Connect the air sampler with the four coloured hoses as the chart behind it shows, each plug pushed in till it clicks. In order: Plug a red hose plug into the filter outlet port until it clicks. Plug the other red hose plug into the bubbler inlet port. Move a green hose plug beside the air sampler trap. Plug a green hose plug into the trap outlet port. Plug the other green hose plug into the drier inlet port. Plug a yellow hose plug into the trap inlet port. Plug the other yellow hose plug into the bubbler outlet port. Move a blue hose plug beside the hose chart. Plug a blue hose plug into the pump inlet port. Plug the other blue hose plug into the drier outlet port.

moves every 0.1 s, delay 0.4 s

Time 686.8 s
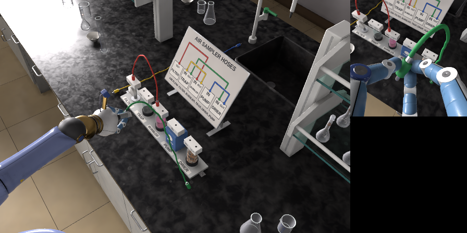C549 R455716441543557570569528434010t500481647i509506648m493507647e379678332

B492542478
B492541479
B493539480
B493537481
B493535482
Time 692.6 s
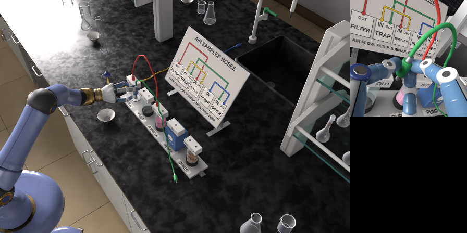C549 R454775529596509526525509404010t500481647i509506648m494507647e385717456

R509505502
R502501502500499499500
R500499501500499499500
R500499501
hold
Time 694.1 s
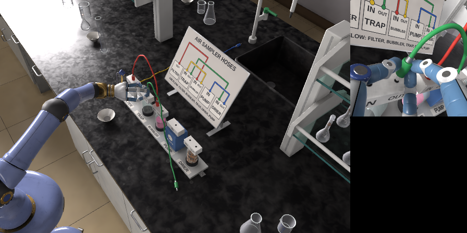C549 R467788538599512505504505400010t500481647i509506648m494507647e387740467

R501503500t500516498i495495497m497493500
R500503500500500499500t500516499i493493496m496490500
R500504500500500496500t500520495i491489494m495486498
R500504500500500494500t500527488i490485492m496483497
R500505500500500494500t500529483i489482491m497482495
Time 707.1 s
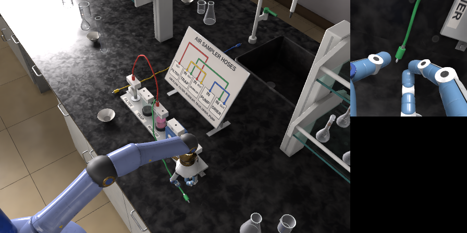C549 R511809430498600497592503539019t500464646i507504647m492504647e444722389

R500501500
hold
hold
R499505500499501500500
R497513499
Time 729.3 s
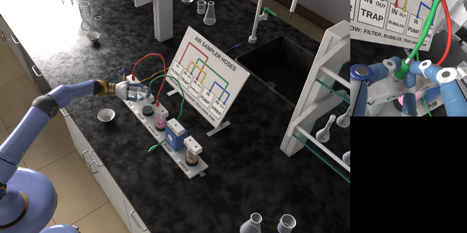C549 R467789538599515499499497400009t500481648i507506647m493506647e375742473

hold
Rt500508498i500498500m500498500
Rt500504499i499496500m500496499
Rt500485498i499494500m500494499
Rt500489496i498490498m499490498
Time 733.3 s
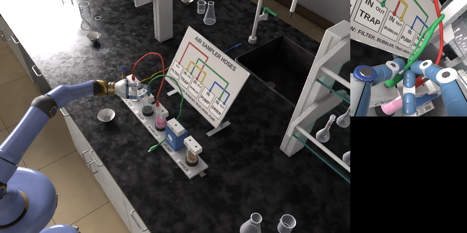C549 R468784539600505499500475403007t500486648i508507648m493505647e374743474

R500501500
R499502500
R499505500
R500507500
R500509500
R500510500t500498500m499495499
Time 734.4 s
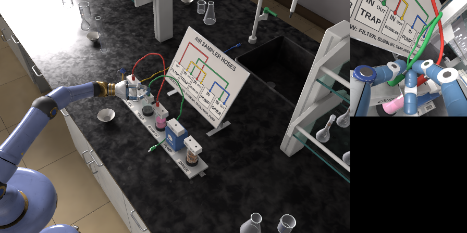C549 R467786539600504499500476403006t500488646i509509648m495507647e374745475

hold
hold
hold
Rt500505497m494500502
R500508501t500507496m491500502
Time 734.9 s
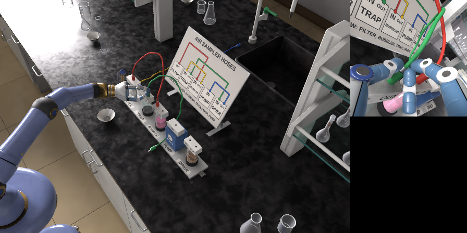C549 R467787539600504499500476403006t500483648i510506648m496504645e374746475

R500504501t500508495m488499503
R500500500t500509494m485497503
R500498499t500509495m484494504
R501497499m483492504
R501498499
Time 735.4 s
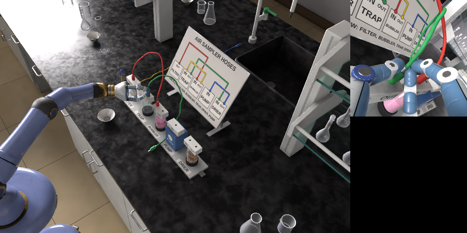C549 R467787539600504499500476403006t500485647i510507648m496505646e374746475

hold
hold
hold
Rt500494500m504500499
Rt500485499m506500498
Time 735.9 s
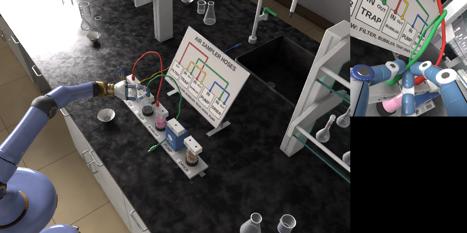C549 R467786539600505499500476403006t500487645i506507647m490504647e374744475

Rt500489496m508500497
Rt500487497m505500498
Rt500486501m501500499
Rt500490504m500499500
Rm499499500
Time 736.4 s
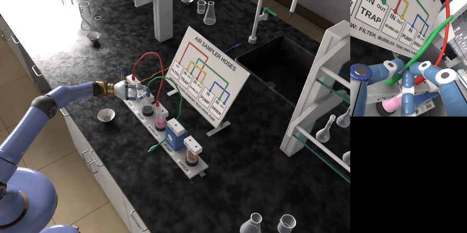C549 R467786539600505499500475403008t500482645i506506647m492504647e374744475

hold
hold
R489498500
R477496500
R462494499500499505500
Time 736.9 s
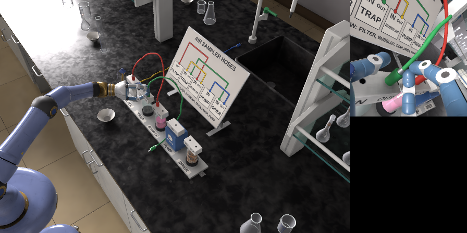C549 R467786539600505499500475403019t500464645i507506647m493504647e374744475

R457493493499497511500e481454491
R473498474497495518500
R494507454496493525500
R510512446496492529500
R518513447496491530500
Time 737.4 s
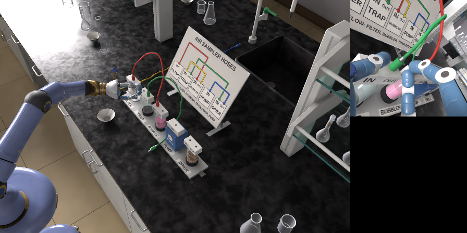C549 R455785539599510501504475403019t500464646i508505647m492504647e370737474

R521514450496491530500
R522515450497490530500
R523517452497489530500
R525519454497489530500
R527524456499489529500
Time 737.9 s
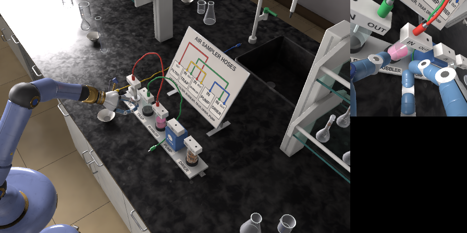C549 R454790515583553514530476408019t500464646i507505647m492504647e373707453

R528529458500488527500
R526535466501489523500
R523539476501492519500
R516534489501496511500
R509525497
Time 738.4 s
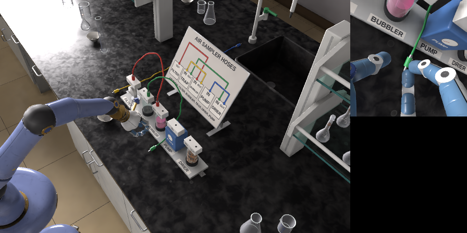C549 R466802491543588523555495417019t500464646i507505647m492504647e394703425

R503513500500499501500
hold
hold
hold
hold
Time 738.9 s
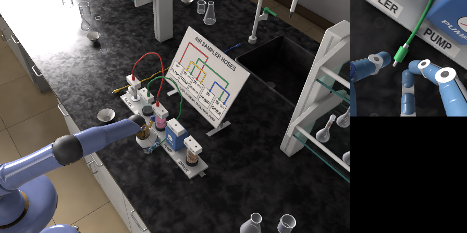C549 R474819483520594527563509423019t500464646i507505647m492504647e413724411

R501506501502502497500
R500511503504503494500
R499514505505503494500
R500514505505503495500
R502513504503502497500
R503511503
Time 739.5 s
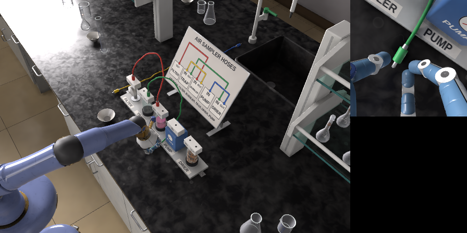C549 R475820483521594527563509423019t500464646i507505647m492504647e414725411

R502506502
hold
Rm501501500
hold
R500500500
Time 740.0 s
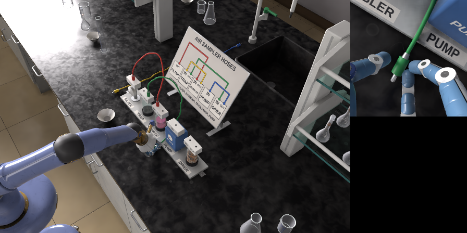C549 R476827486529590532560509421019t500464646i507505647m492504647e414726413

R500501500
R500502500
hold
hold
R500502500m499500501
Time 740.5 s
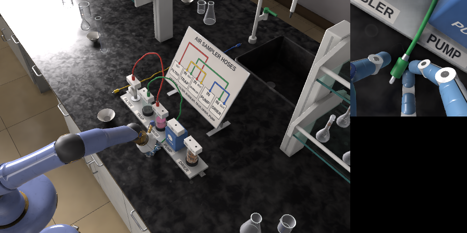C549 R476828486529590532560509421019t500464646i507505647m493504647e414726414

Rm498500501
R500502500m497501502
Rm496502503
Rm494502503
Rm493503504
Rt500510500m492504504
Rt500514502m491504504
Rt500515502m490505504
Rt500516500m489505504
Rt500518498m488505505
Rt500520496i499498499
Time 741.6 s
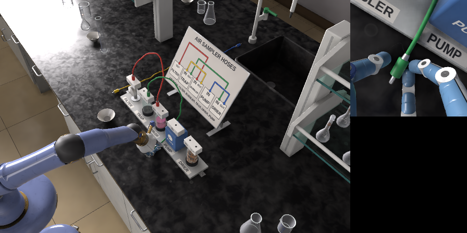C549 R476828486529590532560509421017t500466646i508504647m494503646e414727414

Rt500523493i498495498m488502505
Rt500529487i498491497m488498504
Rt500532481i497487495m488494503
Rt500529482i496482494m488489503
Rt500527483i495479492m489486502
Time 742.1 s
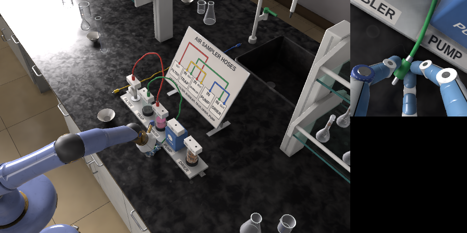C549 R475828487529590533560509421010t500480650i508507648m493506647e414726414

hold
hold
hold
hold
hold
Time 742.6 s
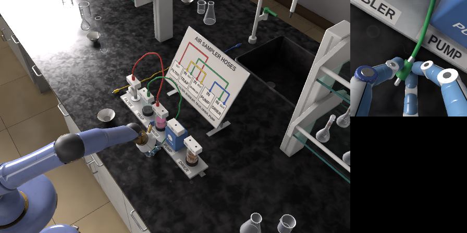C549 R475828486529590533560509421010t500484650i508509648m493509647e414726414

R501502499
R500500499
R497499497
R493497494
R488497490t500507496i499495499m501495497
R484499487t500512493i499492498m503491495
R482500486t500516490i499488497m503489494
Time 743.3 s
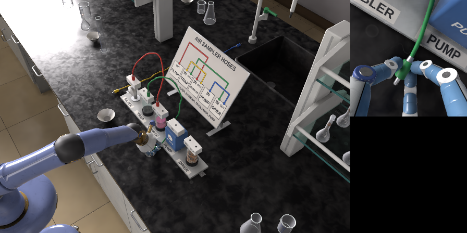C549 R476827486529590532560509421010t500483650i508507647m493508648e414726414

R482501486t500521487i499485496m505486493
R485503489t500526484i498481495m507483491
R490505493t500530482i498480494m508479490
R495504497
Rt500508499i499496499m502495500
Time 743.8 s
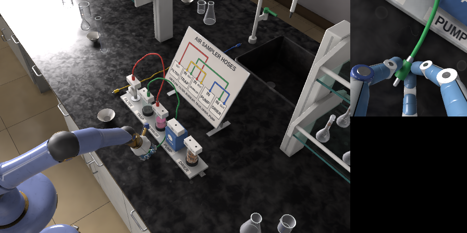C549 R470827481529590532560509421011t500482649i507508647m491508648e411719411

Rt500513498i499493498m502492500
Rt500519496i498491496m502489499
Rt500524491i497489495m502486498
Rt500500497i496488494m501484496
Rt500489497i494486493m501481495
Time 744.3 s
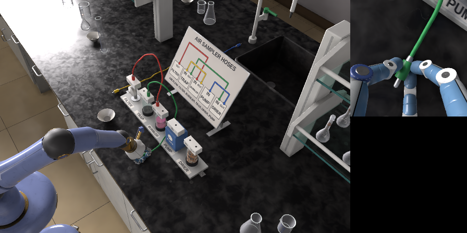C549 R464828477529590532560509421009t500483648i508507648m492507647e409716411

Rt500489497i492485493m500481493
Rt500489495i491492495m499487494
Rt500490494i492501500m500499497
Rt500489494i495512503m504512499
Rt500485497i501513504m504517502
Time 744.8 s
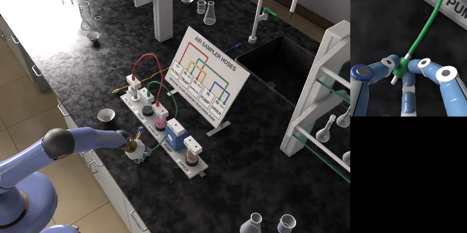C549 R464828477529590532560509421010t500477651i509503646m494504648e409716411

Rt500497502i504507502m504512502
Rt500506503m502504502
Rt500512503i502498499
Rt500509501
Rm500501502
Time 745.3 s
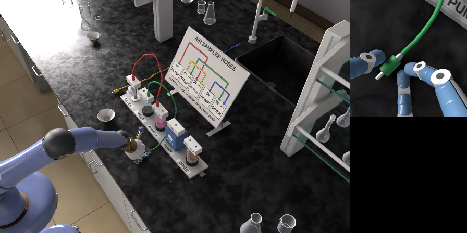C549 R464828477529590532560509421024t500454644i503504646m491500645e409716411

Ri499499500m499501503
Rm499502503
R500496500m497503503e498497502
R500488500499501502500m496504502
R500486501497504506500m497502500
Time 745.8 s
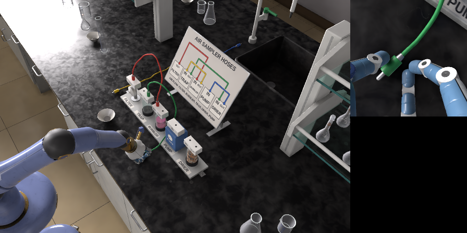C549 R464828477529590532560509421020t500463647i508505647m494503646e409716411

R500489501494508511500t500501500m500499498
R500492503491510515500m501498498
R499493503490511517500m502498498
R498493503491511517500
R499494503492510516500
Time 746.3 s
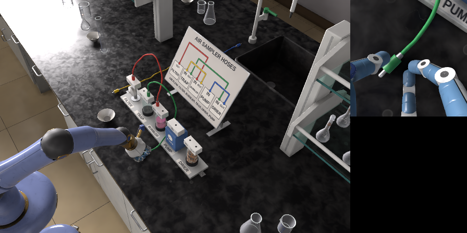C549 R464824477526592530558510419021t500463647i507504647m491506649e408715409

R499495503493508513500e509524512
R499497501494506509500
R499498500497503505500
R499499500499501502500
R500500500
